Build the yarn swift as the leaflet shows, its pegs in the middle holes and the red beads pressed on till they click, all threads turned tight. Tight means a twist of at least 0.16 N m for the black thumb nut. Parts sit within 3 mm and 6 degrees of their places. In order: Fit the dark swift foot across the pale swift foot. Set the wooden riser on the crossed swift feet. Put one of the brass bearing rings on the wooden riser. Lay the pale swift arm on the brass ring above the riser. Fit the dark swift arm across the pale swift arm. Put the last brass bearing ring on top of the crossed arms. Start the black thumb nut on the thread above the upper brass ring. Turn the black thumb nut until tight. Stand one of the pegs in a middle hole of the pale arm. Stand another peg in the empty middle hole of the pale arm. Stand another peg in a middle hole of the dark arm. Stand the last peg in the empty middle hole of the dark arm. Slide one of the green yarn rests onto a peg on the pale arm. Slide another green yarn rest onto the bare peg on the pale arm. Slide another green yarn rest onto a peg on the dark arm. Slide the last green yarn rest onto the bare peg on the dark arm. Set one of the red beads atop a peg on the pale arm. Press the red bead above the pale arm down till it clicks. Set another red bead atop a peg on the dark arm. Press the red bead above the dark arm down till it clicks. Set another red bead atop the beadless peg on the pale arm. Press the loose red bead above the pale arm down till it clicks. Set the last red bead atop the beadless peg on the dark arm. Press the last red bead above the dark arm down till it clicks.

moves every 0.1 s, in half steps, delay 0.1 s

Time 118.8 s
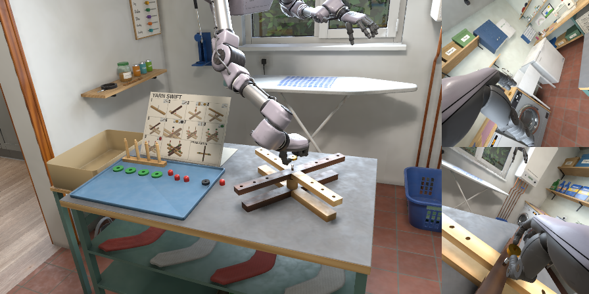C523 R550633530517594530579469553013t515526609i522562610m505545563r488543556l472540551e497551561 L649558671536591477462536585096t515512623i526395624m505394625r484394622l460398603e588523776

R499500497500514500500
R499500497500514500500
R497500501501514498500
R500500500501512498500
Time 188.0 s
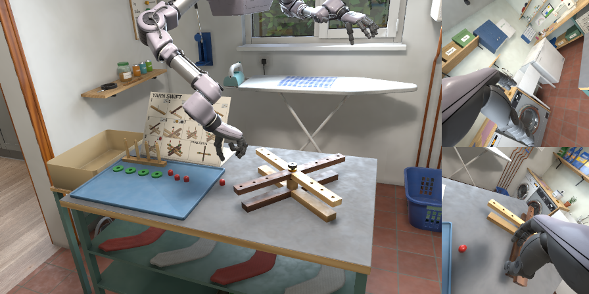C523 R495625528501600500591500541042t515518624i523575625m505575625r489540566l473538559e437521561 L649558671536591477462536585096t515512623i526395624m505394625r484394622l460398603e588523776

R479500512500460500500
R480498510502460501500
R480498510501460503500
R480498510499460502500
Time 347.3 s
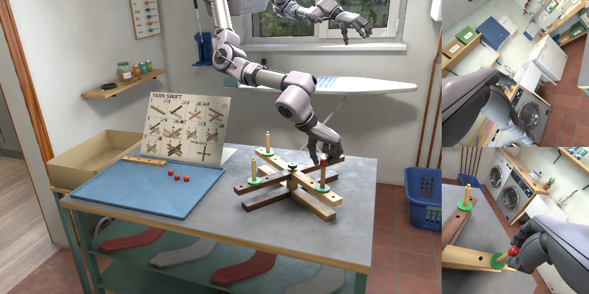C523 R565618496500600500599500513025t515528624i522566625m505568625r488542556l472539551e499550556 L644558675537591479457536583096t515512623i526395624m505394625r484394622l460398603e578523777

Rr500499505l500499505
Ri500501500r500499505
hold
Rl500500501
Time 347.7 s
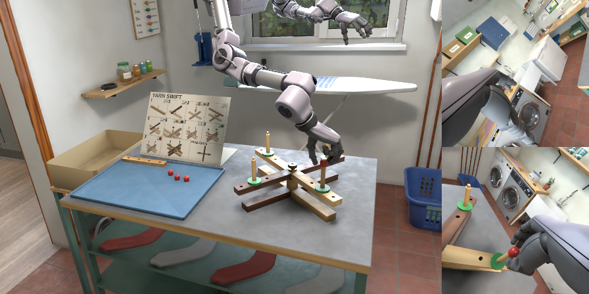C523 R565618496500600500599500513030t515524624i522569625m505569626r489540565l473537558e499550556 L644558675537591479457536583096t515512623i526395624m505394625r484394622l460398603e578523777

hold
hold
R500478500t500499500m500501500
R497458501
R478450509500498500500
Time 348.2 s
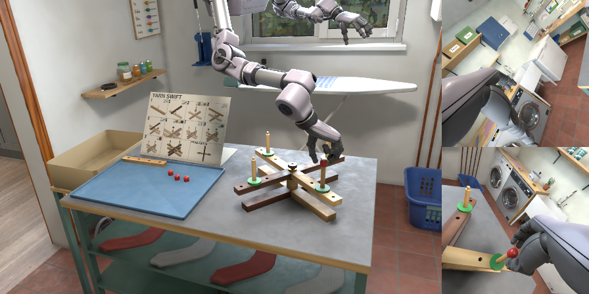C523 R565615496500600500599500513031t515524624i523570625m505570626r489540566l473537559e499550556 L644558675537591479457536583096t515512623i526395624m505394625r484394622l460398603e578523777

R456456523500494500500
R430470537500492500500
R414482547501492498500
R404492552503490499500
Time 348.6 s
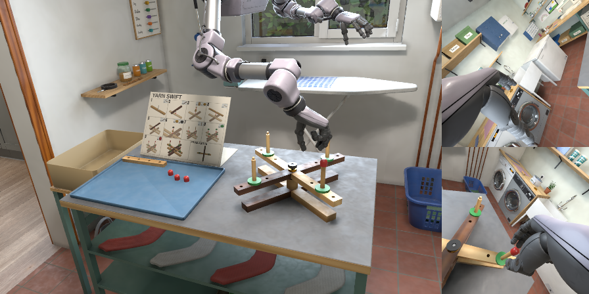C523 R555607501499600499599501517032t515523624i523570625m505570626r489540566l473537559e483550556 L644558675537591479457536583096t515512623i526395624m505394625r484394622l460398603e578523777

R401494553502488501500
R407502550502490501500
R407512550503490499500
R407526550503488499500
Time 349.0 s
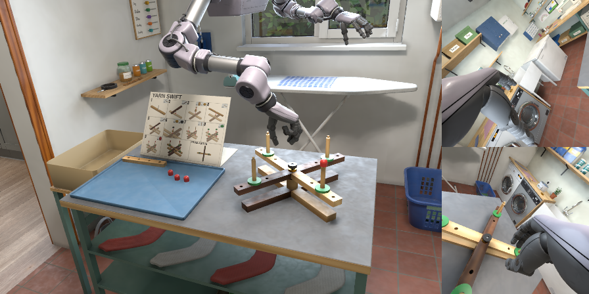C523 R535607512499600499597501524032t515523624i523570625m505570626r489540566l473537559e456538554 L644558675537591479457536583096t515512623i526395624m505394625r484394622l460398603e578523777

R412538546500488500500
R417552543500490500500
R422562543502490501500
R425568540502490501500
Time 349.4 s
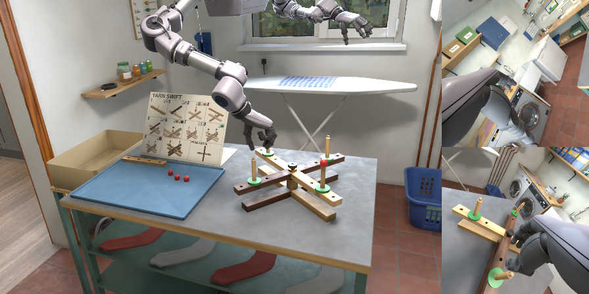C523 R517616522500600499595500531032t515523624i523570625m505570626r489540566l473537559e442524553 L644558675537591479457536583096t515512623i526395624m505394625r484394622l460398603e578523777

R427572538502490501500
R428574537500490500500
R429574539500488500500
R430572537500490500500
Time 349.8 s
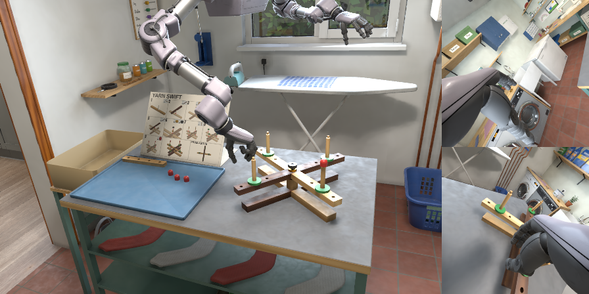C523 R502630530500600500592500538032t515523624i523570625m505570626r489540566l473537559e438528560 L644558675537591479457536583096t515512623i526395624m505394625r484394622l460398603e578523777

R435568535500490500500
R448552527499492502500
R463538521499494502500
R480520510
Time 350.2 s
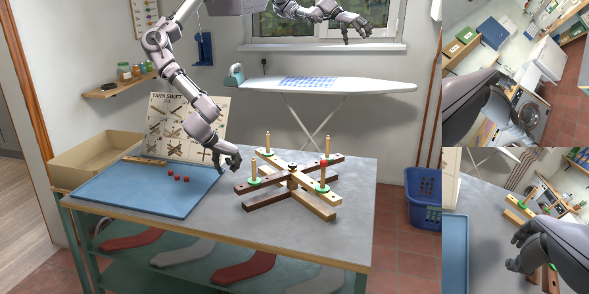C523 R490643537500600500590500544032t515523624i523570625m505570626r489540566l473537559e438535567 L644558675537591479457536583096t515512623i526395624m505394625r484394622l460398603e578523777

hold
hold
hold
hold
hold
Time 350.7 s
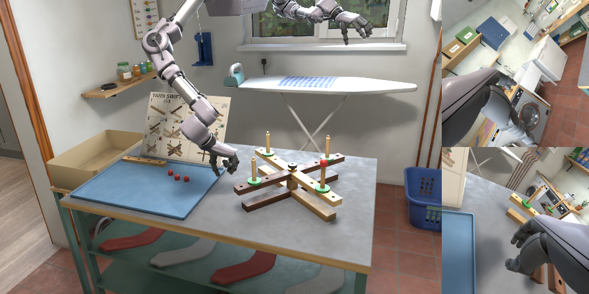C523 R488645537500600500589501545032t515523624i523570625m505570626r489540566l473537559e438536569 L644558675537591479457536583096t515512623i526395624m505394625r484394622l460398603e578523777

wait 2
B496500499
B484500495
R497500501 B468500490
B454501486
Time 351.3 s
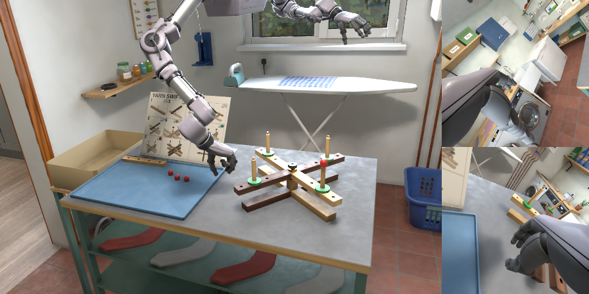C523 R484645539500600499590500544032t515523624i523570625m505570626r489540566l473537559e436536570 L641557675537591479458536583096t515512623i526395624m505394625r484394622l460398603e577523778

B445501484
B444502484
B447502484
B457501487
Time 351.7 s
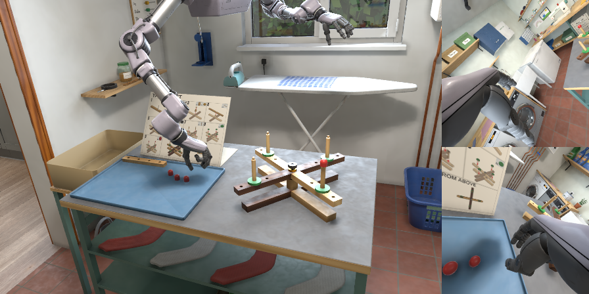C523 R460645553499600500592501540032t515523624i523570625m505570626r489540566l473537559e414536585 L623558682536591477462536585096t515512623i526395624m505394625r484394622l460398603e564523787

B472500491
hold
hold
hold
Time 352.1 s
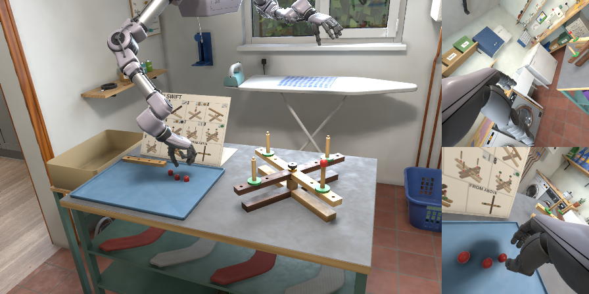C523 R449645560500600500593500538032t515523624i523570625m505570626r489540566l473537559e401536595 L615558685535591477464536586096t515512623i526395624m505394625r484394622l460398603e557523792

hold
hold
hold
R497522501
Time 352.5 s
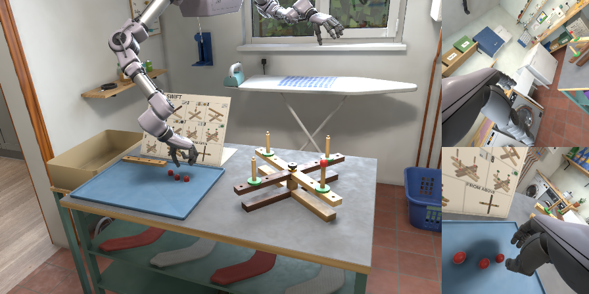C523 R450645560500600500592501538032t515523624i523570625m505570626r489540566l473537559e402536595 L616558685535591477464536586096t515512623i526395624m505394625r484394622l460398603e557523792

R495546502
R497562503
R497562501
R499552502500500500500
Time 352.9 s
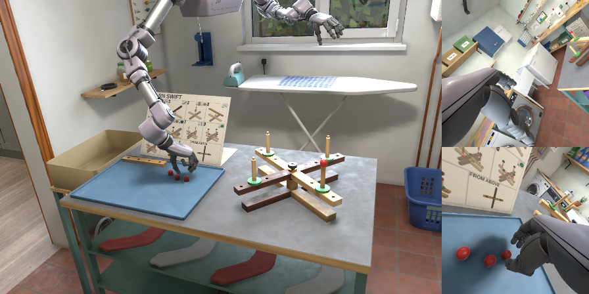C523 R449654560500600500592500538032t515523624i523570625m505570626r489540566l473537559e408544597 L615558685535591477464536586096t515512623i526395624m505394625r484394622l460398603e557523792

R499538502
R498520499
R500506500
hold
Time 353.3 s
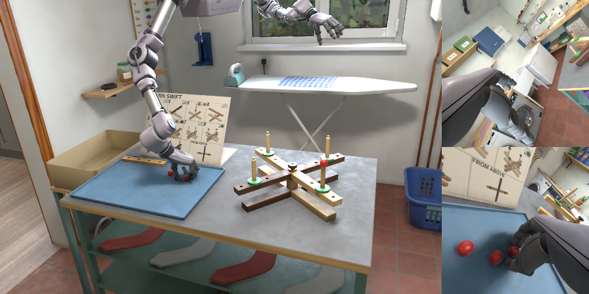C523 R449661560500600500592500538032t515523624i523570625m505570626r489540566l473537559e416550598 L615558685535591477464536586096t515512623i526395624m505394625r484394622l460398603e557523792

hold
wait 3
R501500498
hold
hold
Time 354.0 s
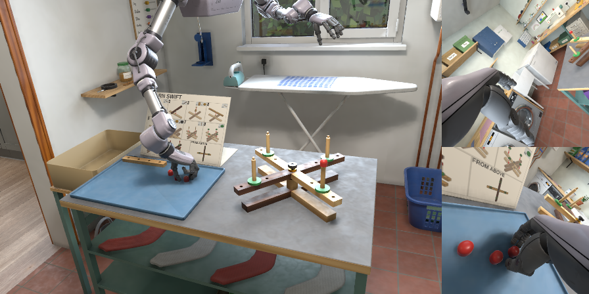C523 R449661560500600500592500538032t515523624i523570625m505570626r489540566l473537559e416550598 L615558685535591477464536586096t515512623i526395624m505394625r484394622l460398603e557523792

hold
Rt500502500i500499500m500498500
Rt500505500i500496500m500494500
Rt500508500i499493500
Rt500504500i500496500m500494499
Rt500504500i500496500m500494500
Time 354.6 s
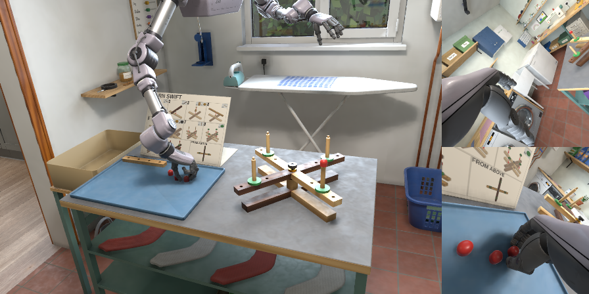C523 R449661560500600500592500538023t515528624i522566625m505566626r489540566l473537559e417550598 L615558685535591477464536586096t515512623i526395624m505394625r484394622l460398603e557523792

Rt500503500i500496500
Rt500501500i500501500m500500499
Rt501506498i500499499m500498498r500500499l500500499
Rt501512496i500496498m500495497r500500497l500500497
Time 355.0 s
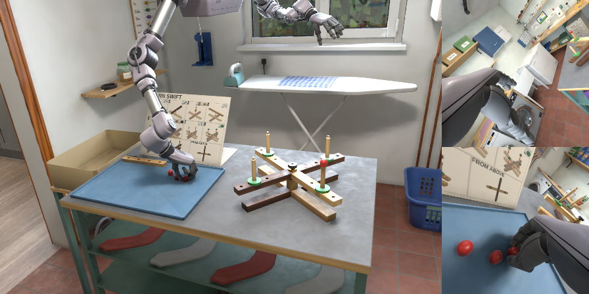C523 R449661560500600500592500538017t515530625i522562625m505562626r489540566l473537559e417550598 L615558685535591477464536586096t515512623i526395624m505394625r484394622l460398603e557523792

Rt501513496i500494499m500494498
R500496500m500493498r500500497l500500497
R500478500t500506498i500496499m500495498r500500497
R503458497r500500497l500500498
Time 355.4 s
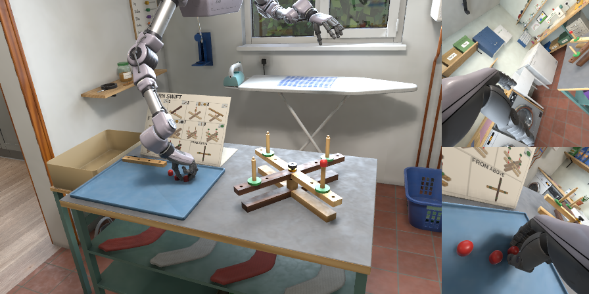C523 R449661560500600500592500538015t515533624i522562625m505562625r489540563l473537556e416550598 L615558685535591477464536586096t515512623i526395624m505394625r484394622l460398603e557523792

R515444486500506500500t500507498r500500497l500500498
R536436474500512500500t501508498i500498499m500496499r500501497l500501498
R558438461500520500500
R570444450501524498500
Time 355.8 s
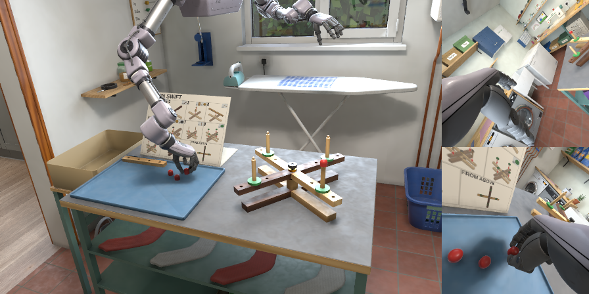C523 R452650558499600500594501534015t515531624i522562625m505562625r489540559l473538554e408543596 L615558685535591477464536586096t515512623i526395624m505394625r484394622l460398603e557523792

R579446443501528498500t501509498i500497499r500501498l500501498
R579446443500528500500
R578448445500528500500
R578448445498528499500
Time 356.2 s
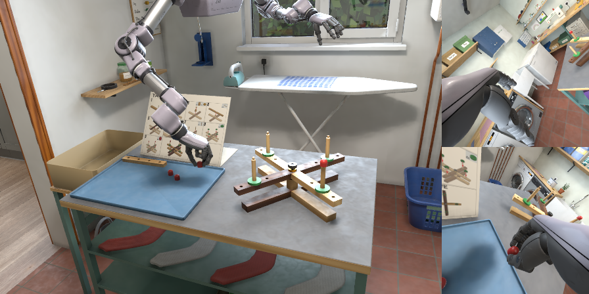C523 R468638547499600500599501516015t515532624i522562624m505562625r488542556l473539552e408540592 L615558685535591477464536586096t515512623i526395624m505394625r484394622l460398603e557523792

R576448444498528499500
R578446445500528500500
R578446445501526498500t500510497i500495499m500494497r500501500l500501499
R576448444498526499500
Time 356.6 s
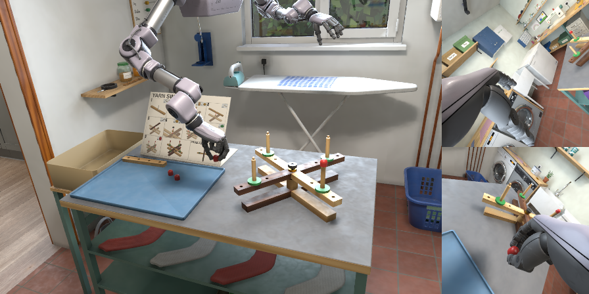C523 R484627535499600500600501496015t515532624i522562624m505562625r488542556l472539551e414543589 L615558685535591477464536586096t515512623i526395624m505394625r484394622l460398603e557523792

R579446443498528499500t500511497m500493498l500501500
R578448445500528500500t501512497i500495499m500493498
R574450445500526500500t501512496
R571450446500526500500m500493497
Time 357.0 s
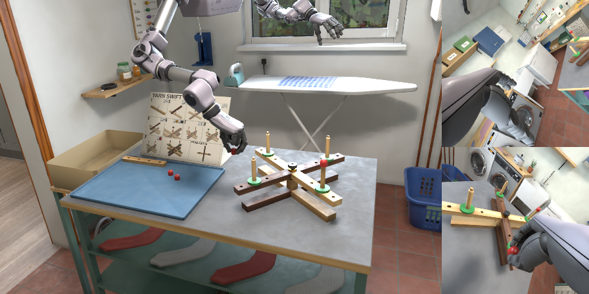C523 R500616523500600500597500477015t515532624i522562625m505562625r488543556l472540551e425548586 L615558685535591477464536586096t515512623i526395624m505394625r484394622l460398603e557523792

R559458457498522499500
R542472470498514499500
R522486486499508502500
R508494494
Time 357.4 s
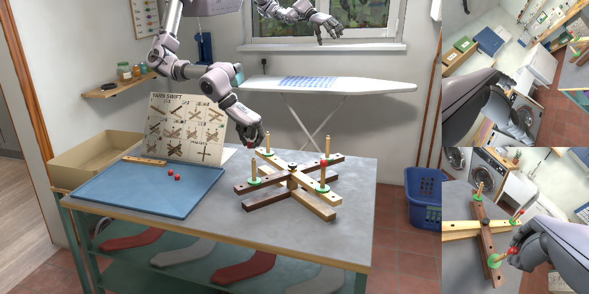C523 R512608514500600500593500463014t515532624i522562625m505562625r488543556l472540551e438552584 L615558685535591477464536586096t515512623i526395624m505394625r484394622l460398603e557523792

R500500500
hold
hold
hold
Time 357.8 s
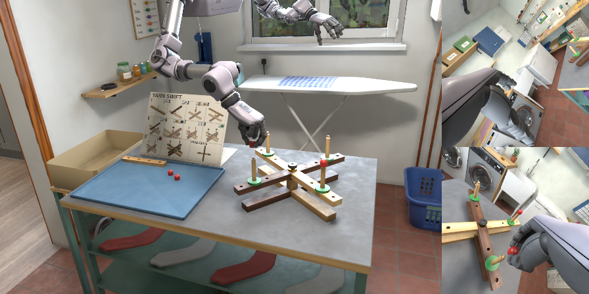C523 R513607513499600500592501461014t515532624i522562625m505562625r488543556l472540551e440552584 L615558685535591477464536586096t515512623i526395624m505394625r484394622l460398603e557523792

hold
R500516500
R502530501
R502536501
R503532499
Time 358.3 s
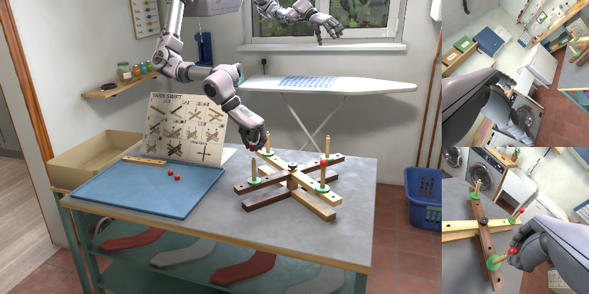C523 R514611514499600500592501461014t515532624i522562625m505562625r488543556l472540551e441553585 L615558685535591477464536586096t515512623i526395624m505394625r484394622l460398603e557523792

R501526498
R500520500
R500518500
R500518500
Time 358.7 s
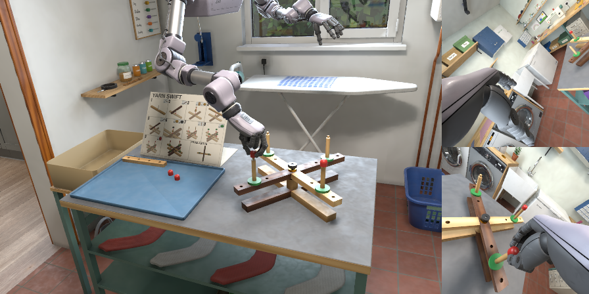C523 R514616513499600500592501461014t515532624i522562625m505562625r488543556l472540551e444555586 L615558685535591477464536586096t515512623i526395624m505394625r484394622l460398603e557523792

hold
R500504500
hold
hold
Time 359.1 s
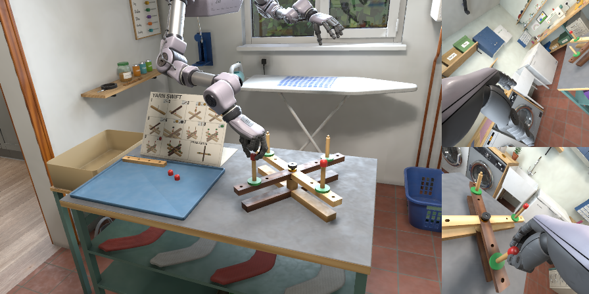C523 R514618513499600500592501461014t515532624i522562625m505562625r488543556l472540551e445555586 L615558685535591477464536586096t515512623i526395624m505394625r484394622l460398603e557523792

hold
Rt501506498i500497499m500496498
Rt500499500i500499500m500499500
Ri500501500m500501500
hold
Rt500500499i500502500m500501500
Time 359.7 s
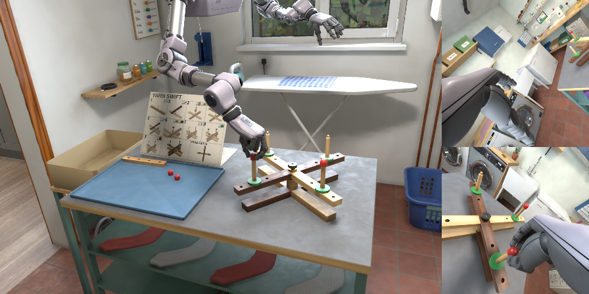C523 R514618513499600500592501461017t515530624i522562625m505563625r488543556l472540551e446555586 L615558685535591477464536586096t515512623i526395624m505394625r484394622l460398603e557523792

Rt500499500i500502500m500502500
Rt500496500i500504500m500504500
Rt500497500
Rt500498500m500503500r500498504l500498503
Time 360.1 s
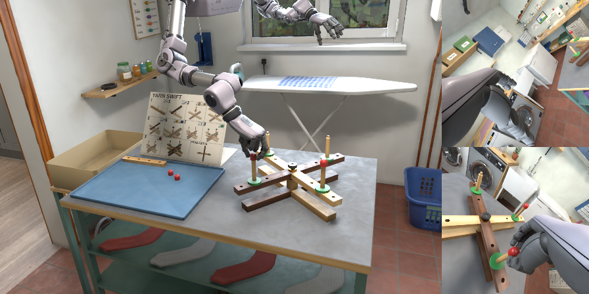C523 R514618513499600500592501461023t515528624i522566625m505566625r488543556l472540551e446555586 L615558685535591477464536586096t515512623i526395624m505394625r484394622l460398603e557523792

Ri500501500r500499505l501498505
R498494499499500497500t500499501i500501500r500499505l501498506
R498486499500500494500r500499505l500499505
R496482499501500490500r500499505
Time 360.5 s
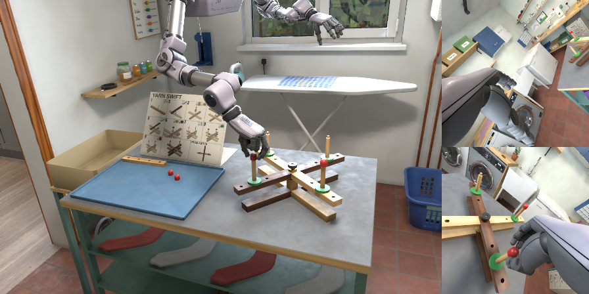C523 R514617513500600500592500461026t514526624i522567625m505568625r489541562l473538557e445555586 L615558685535591477464536586096t515512623i526395624m505394625r484394622l460398603e557523792

R496484499501500485500l500500502
R496488501501500484500
R496492501501500484500
R496490499500502483500
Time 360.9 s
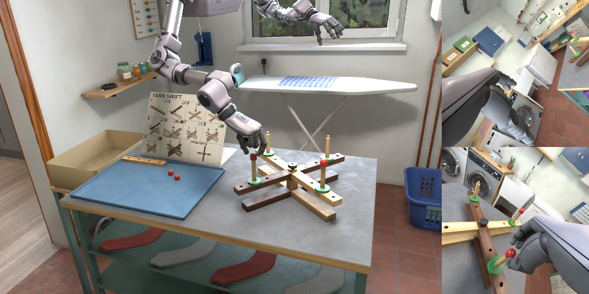C523 R513614513510599501592491461027t514526625i522568625m505568625r489540566l473538559e439553585 L615558685535591477464536586096t515512623i526395624m505394625r484394622l460398603e557523792

R496490499500502483500
R496490501501500484500
R496492501501500484500
R496494499500500487500
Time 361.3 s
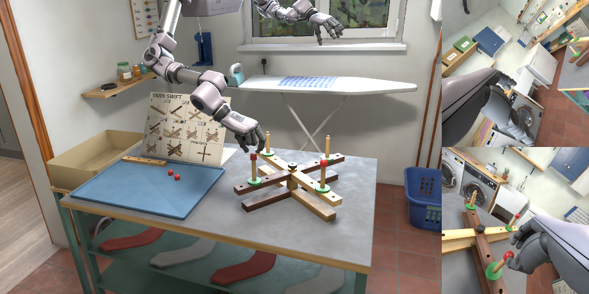C523 R513613513521598501590481461027t514526625i522568625m505568625r489540566l473538559e434551584 L615558685535591477464536586096t515512623i526395624m505394625r484394622l460398603e557523792

hold
hold
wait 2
Rt501504500i500498500m500496500
Rt501506500i500496500m500495500
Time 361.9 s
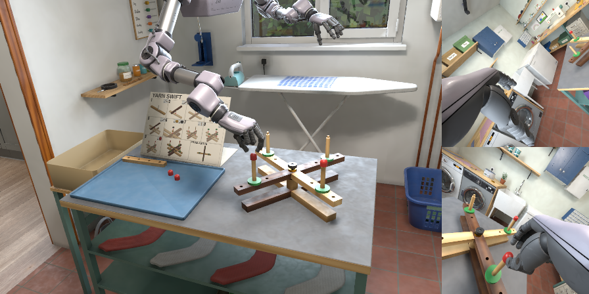C523 R513612513526597501589476461027t514526625i522568625m505568625r489540566l473538559e432549583 L615558685535591477464536586096t515512623i526395624m505394625r484394622l460398603e557523792

Rm500495500
Rt500505500i500496500m500495500
Rt500505500i500496500m500495500
Rt500505500i500496500m500495500
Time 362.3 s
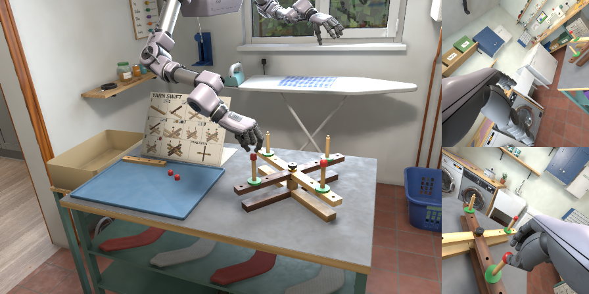C523 R513612513526597501589476461016t515532625i522563625m505562625r489540566l473538559e432549583 L615558685535591477464536586096t515512623i526395624m505394625r484394622l460398603e557523792

Rt500504500i500496500m500496500
Ri500496500m500497500
Rt500503499i500499500m500498499
Rt501511496i500496498m500495497r500500498l500500499
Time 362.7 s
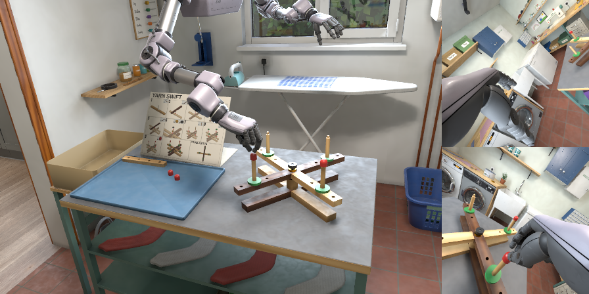C523 R513612513526597501589476461005t515537625i521558625m505556626r489540566l473538559e432549583 L615558685535591477464536586096t515512623i526395624m505394625r484394622l460398603e557523792

Rt499500500i500498500m500499500r500500501l500500501
R500502500t499497501m500501501r500500501l500500501
R500504500
R500504500
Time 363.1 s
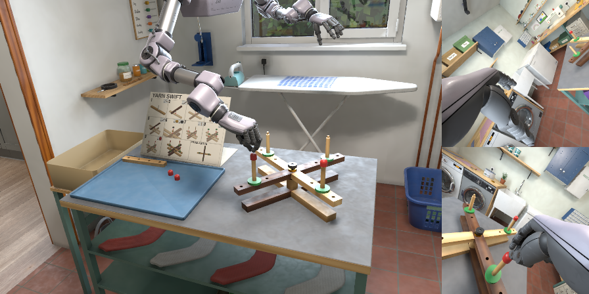C523 R513612513526597501589476461000t515540624i521556625m505554625r489540566l473538560e432549583 L615558685535591477464536586096t515512623i526395624m505394625r484394622l460398603e557523792

R500504500l500500499
R500504500
R500506500
R500508500
